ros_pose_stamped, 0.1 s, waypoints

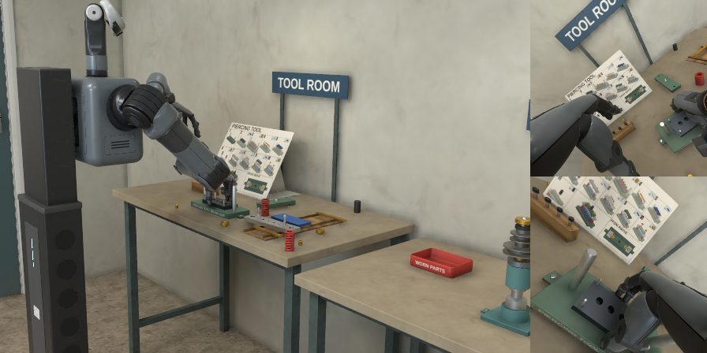R 554 89 839, 1 0 -100, 100 1 1, 69, tips 17 4 124, 27 89 125, 6 89 125, -13 40 66. L 508 259 1068, 0 0 -100, -100 0 0, 96, tips 17 13 122, 29 -106 123, 6 -107 125, -13 -40 67. Base. Camera -741 -1735 1393, 63 75 -20, 77 -64 1
right_pose: {position: {x: 0.5540, y: 0.0890, z: 0.8392}, orientation: {x: 0.705, y: 0.709, z: 0.002, w: 0.001}}
right_gripper: {position: 0.0686}
right_thumb: {thumb_x: 0.0172, thumb_y: 0.0039, thumb_z: 0.1238}
right_index: {index_x: 0.0274, index_y: 0.0891, index_z: 0.1248}
right_middle: {middle_x: 0.0056, middle_y: 0.0890, middle_z: 0.1251}
right_ring: {ring_x: -0.0131, ring_y: 0.0401, ring_z: 0.0664}
left_pose: {position: {x: 0.5082, y: 0.2594, z: 1.0684}, orientation: {x: 0.706, y: -0.708, z: -0.002, w: 0.001}}
left_gripper: {position: 0.0960}
left_thumb: {thumb_x: 0.0169, thumb_y: 0.0130, thumb_z: 0.1219}
left_index: {index_x: 0.0291, index_y: -0.1060, index_z: 0.1235}
left_middle: {middle_x: 0.0056, middle_y: -0.1069, middle_z: 0.1246}
left_ring: {ring_x: -0.0131, ring_y: -0.0401, ring_z: 0.0672}
base: {forward: 0.0000, left: 0.0000, turn_left: 0.000}

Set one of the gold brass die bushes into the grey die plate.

right_pose: {position: {x: 0.5543, y: 0.0883, z: 0.8580}, orientation: {x: 0.707, y: 0.707, z: 0.006, w: -0.003}}
right_gripper: {position: 0.0684}
right_thumb: {thumb_x: 0.0171, thumb_y: 0.0039, thumb_z: 0.1239}
right_index: {index_x: 0.0273, index_y: 0.0892, index_z: 0.1249}
right_middle: {middle_x: 0.0056, middle_y: 0.0887, middle_z: 0.1250}
right_ring: {ring_x: -0.0132, ring_y: 0.0402, ring_z: 0.0661}
left_pose: {position: {x: 0.5083, y: 0.2593, z: 1.0673}, orientation: {x: 0.706, y: -0.708, z: -0.003, w: 0.000}}
left_gripper: {position: 0.0939}
left_thumb: {thumb_x: 0.0169, thumb_y: 0.0060, thumb_z: 0.1234}
left_index: {index_x: 0.0286, index_y: -0.0995, index_z: 0.1245}
left_middle: {middle_x: 0.0056, middle_y: -0.0999, middle_z: 0.1246}
left_ring: {ring_x: -0.0129, ring_y: -0.0397, ring_z: 0.0673}
base: {forward: 0.0000, left: 0.0000, turn_left: -0.001}
